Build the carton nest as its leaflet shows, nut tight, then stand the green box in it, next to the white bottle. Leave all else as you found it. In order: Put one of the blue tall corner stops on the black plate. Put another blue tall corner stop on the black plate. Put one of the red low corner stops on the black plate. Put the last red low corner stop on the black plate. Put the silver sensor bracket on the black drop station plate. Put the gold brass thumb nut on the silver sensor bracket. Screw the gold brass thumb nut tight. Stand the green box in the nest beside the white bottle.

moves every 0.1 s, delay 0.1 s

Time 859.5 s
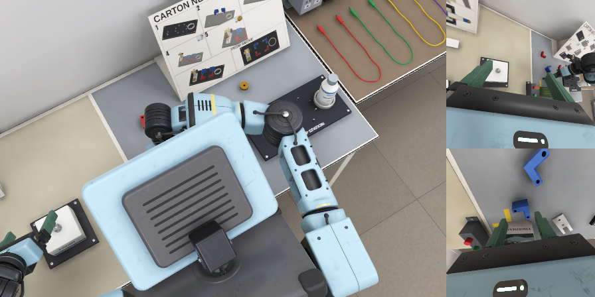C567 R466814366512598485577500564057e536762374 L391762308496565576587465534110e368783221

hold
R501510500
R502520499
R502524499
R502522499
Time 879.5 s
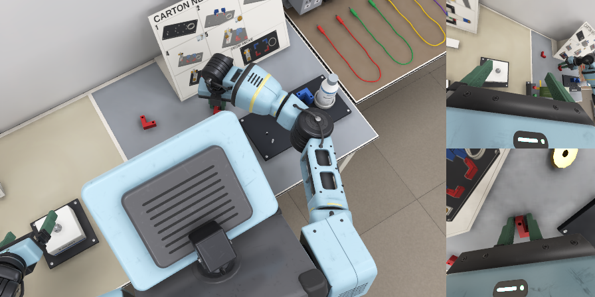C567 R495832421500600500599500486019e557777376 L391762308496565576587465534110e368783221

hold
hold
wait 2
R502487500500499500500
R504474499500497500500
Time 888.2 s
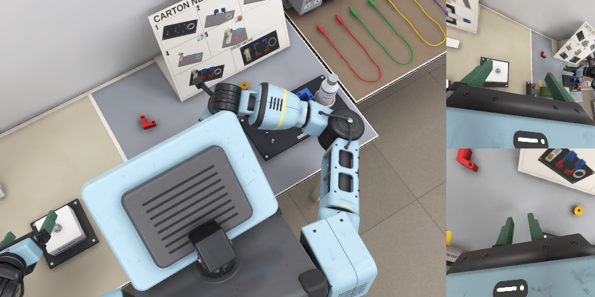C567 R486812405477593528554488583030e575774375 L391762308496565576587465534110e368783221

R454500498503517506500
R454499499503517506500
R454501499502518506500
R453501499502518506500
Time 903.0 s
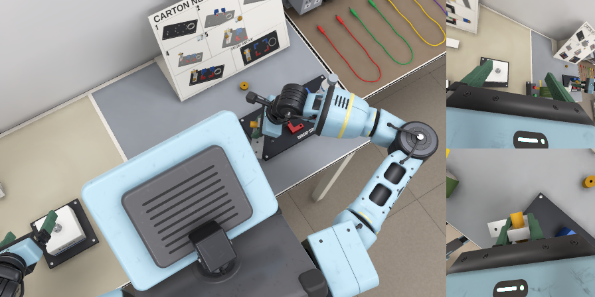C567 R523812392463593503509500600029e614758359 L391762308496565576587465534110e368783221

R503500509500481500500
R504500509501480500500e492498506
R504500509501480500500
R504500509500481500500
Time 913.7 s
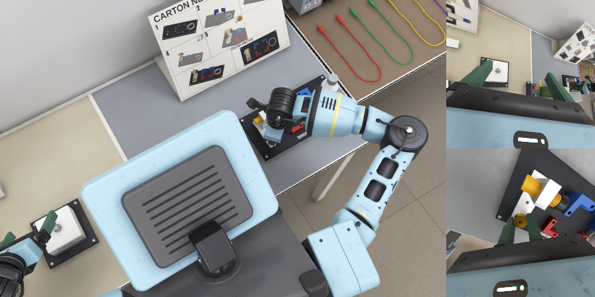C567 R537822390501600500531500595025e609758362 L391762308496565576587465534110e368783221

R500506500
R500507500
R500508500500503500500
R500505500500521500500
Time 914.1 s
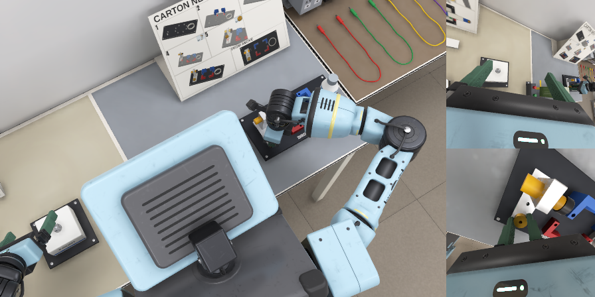C567 R537825390501600499531501595025e608759363 L391762308496565576587465534110e368783221

R500502501500541500500
R500502501500551500500e500500500
R500502501500553499500
R501502501500553499500
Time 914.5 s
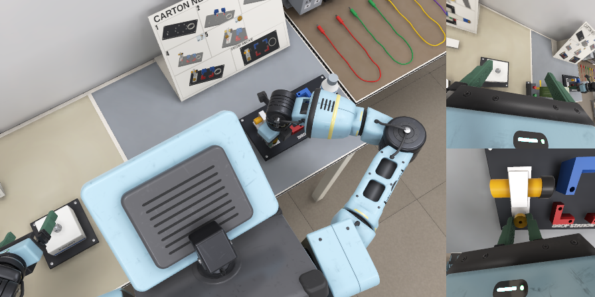C567 R537825390501600499579500561025e608760363 L391762308496564576587464534110e368783221

R501502501500552500500
R501502501500553499500e500500500
R501502501500553499500
R501502501500553499500
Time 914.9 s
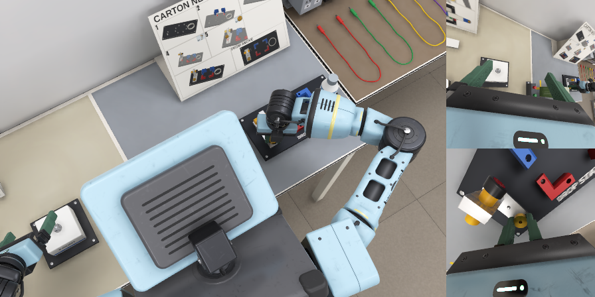C567 R537825390500600499599500488025e608761363 L391762308496564576587464534110e368783221

R501502501500553499500e501499500
R501502501500553499500
R502502501500550499500
R502502501500538499500
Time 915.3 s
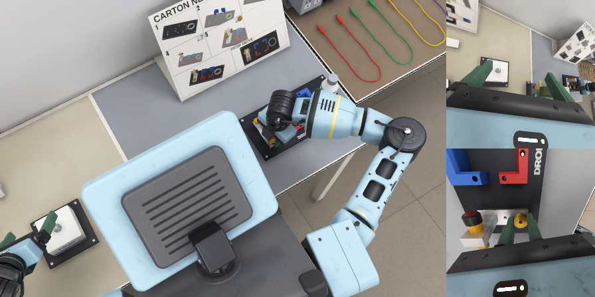C567 R537825390500600499562499422025e609761362 L391762308496565576587465534110e368783221

R502502501500525499500
R502502501500519499500
R502502500500518499500
R502502500500518499500e500497500
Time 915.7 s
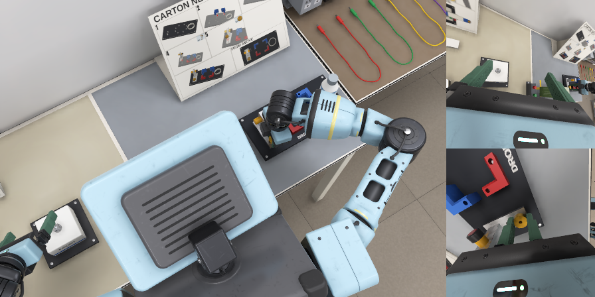C567 R537825390500600500529500404025e609761362 L391762308496565576587465534110e368783221

R502502500499517499500
R502502500499511499500
hold
R500500500500498500500
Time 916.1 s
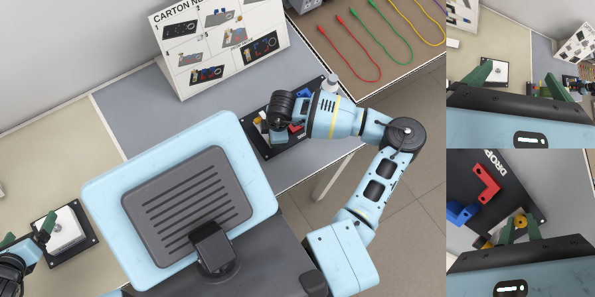C567 R537825390500600499510499401025e609761362 L391762308496565576587464534110e368783221

R500500500500498500500
hold
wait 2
R500500500500500500510
hold
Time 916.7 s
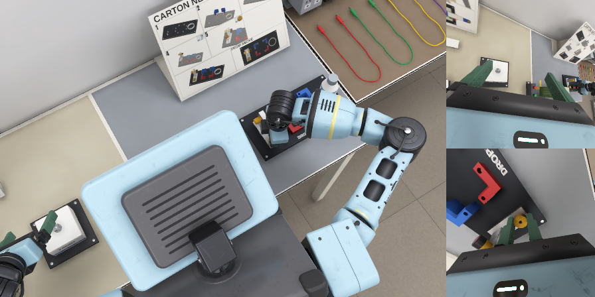C567 R537825390500600500512500401025e609761362 L391762308496565576587465534110e368783221

hold
hold
R500500500500492500500
R500500500500472500500
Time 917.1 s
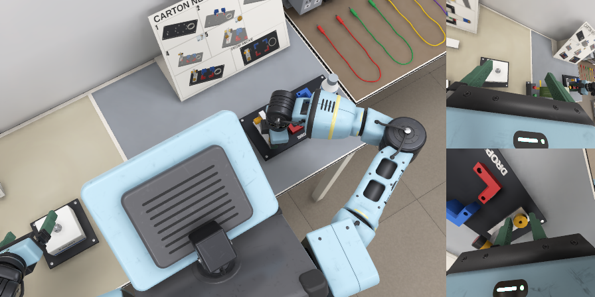C567 R537825390500600500512500401035e609761362 L391762308496565576587465534110e368783221

R501500500500455499500
R500500500500449499500e499498501
R500500500500448500500
R500500500500447500500
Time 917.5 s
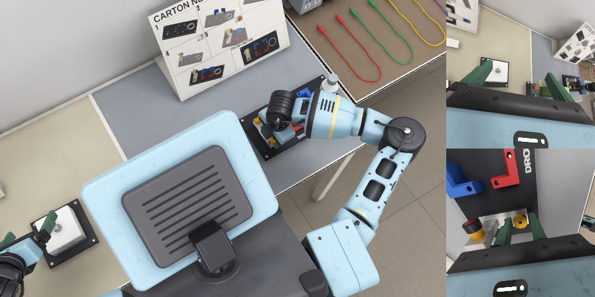C567 R537825390501600499556499417035e608761363 L391762308496565576587465534110e368783221

R500500500500447500500e500498500
R500500500500447500500
R500500500500448500500
R500500500499448500500
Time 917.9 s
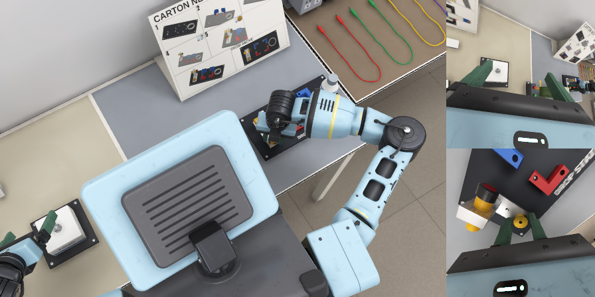C567 R537825390501600499600499491035e608760363 L391762308496565576587465534110e368783221

R500500500499448500500e501497500
R500500500500448501500
R500500500500447501500
R500500500500447500500
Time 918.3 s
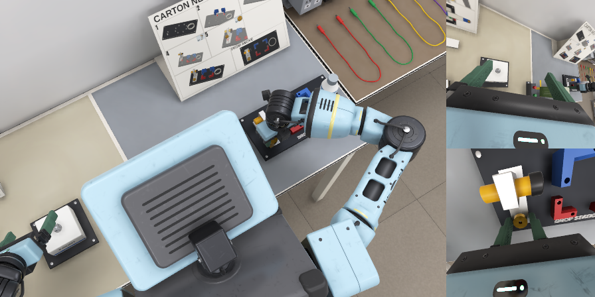C567 R537825390501600499577500564035e608760363 L391762308496565576587465534110e368783221

R500500500500448500500e498498501
R500500500500448500500
R500499500500448501500
R500500500500448500500
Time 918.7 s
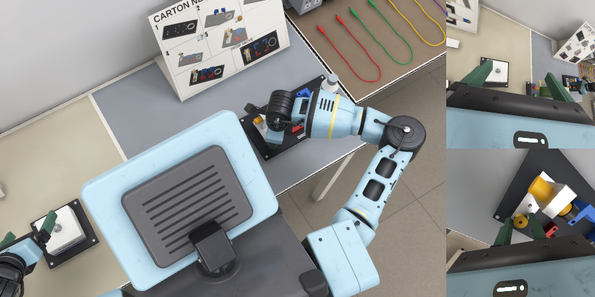C567 R537825390501600499509500600035e608760363 L391762308496565576587465534110e368783221

R500500501500447500500e498498501
R500500500500447500500
R500500500500448501500
R500500500499448500500
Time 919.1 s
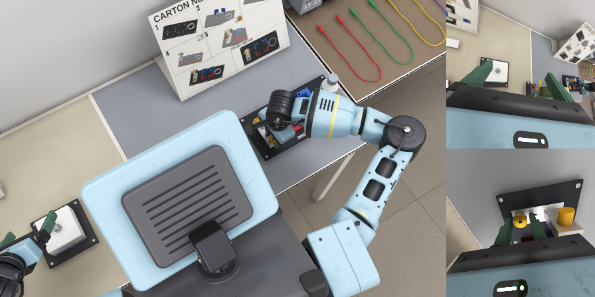C567 R537825390501600500436501577035e608760363 L391762308496565576587465534110e368783221

R500500500500448500500e498498501
R500500500500448500500
R500500500500447500500
R500500500500447500500
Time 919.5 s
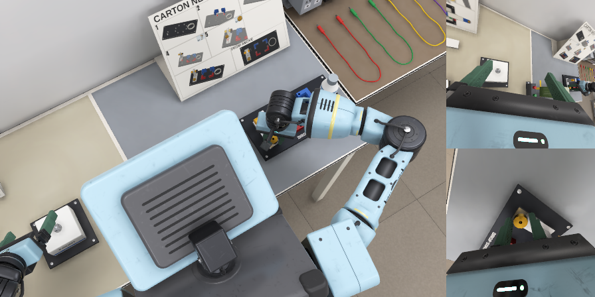C567 R537825390501600500400501510035e608759363 L391762308496565576587465534110e368783221

R500500500500448500500e501496500
R500500500500448500500
R500499500500456500500
R500500500499476500500
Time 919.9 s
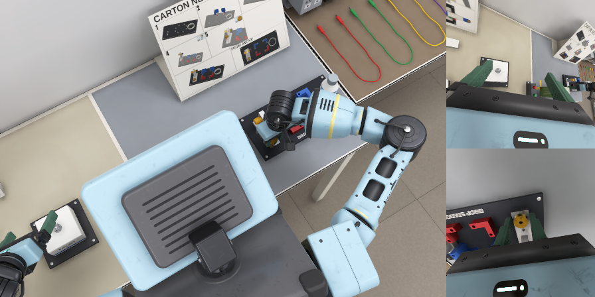C567 R537825390501600500423500436035e608759363 L391762308496565576587465534110e368783221

hold
R500500500500499500500
R500500500500500500465
hold
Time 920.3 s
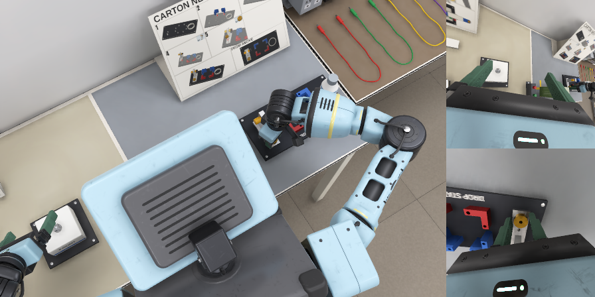C567 R537825390501600499439500421035e608759363 L391762308496565576587465534110e368783221

R500500500
hold
R500500500501508500500
R500500500501528500500
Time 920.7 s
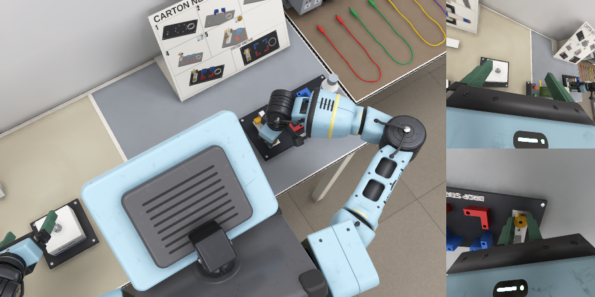C567 R537825390501600499438499421025e608759363 L391762308496565576587465534110e368783221

R500500500500545500500
R500500500500552500500e500498500
R500500500500553499500
R500500500500552499500
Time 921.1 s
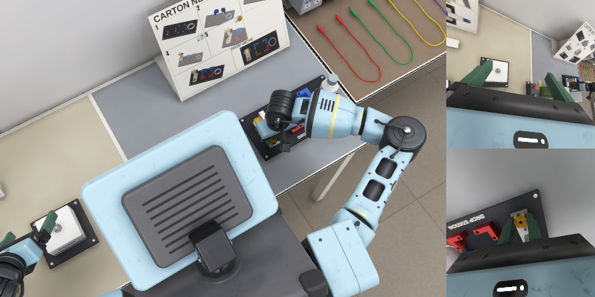C567 R537825390500600499406500467025e608759363 L391762308496565576587465534110e368783221

R500500500500552500500
R500500500500553500500e500498500
R500500500500553499500
R500500500500552499500
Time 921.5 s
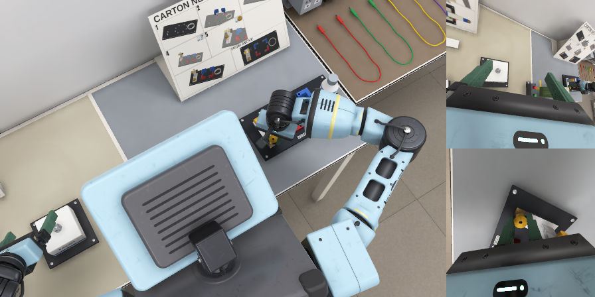C567 R537825390500600499406501535025e608759363 L391762308496565576587465534110e368783221

R500500500500552500500
R500500500500553500500
R500500500500553499500e499497501
R500500500500553499500
